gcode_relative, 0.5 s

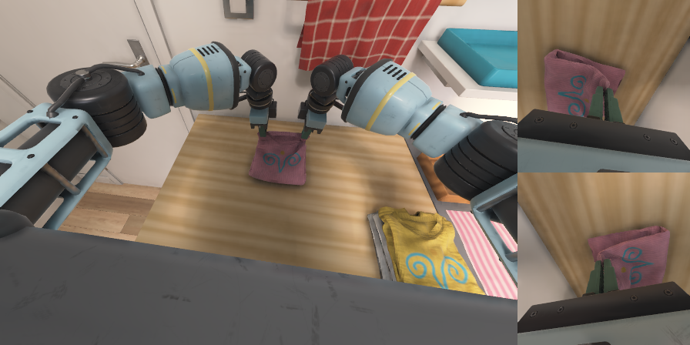R 639 -78 109, 14 8 -99, -99 1 -14, 3. L 631 60 108, 12 -7 -99, 99 1 11, 5. Base. Head 8 55. Camera 171 10 532, 57 8 -82, 14 -99 0

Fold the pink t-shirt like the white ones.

T1 G91 G1 X18.6 Y-0.9 Z-55.9 A0.0 B0.0 C0.0 S0.4
T2 G91 G1 X15.9 Y-0.3 Z-54.5 A0.0 B-0.2 C0.0 S6.8
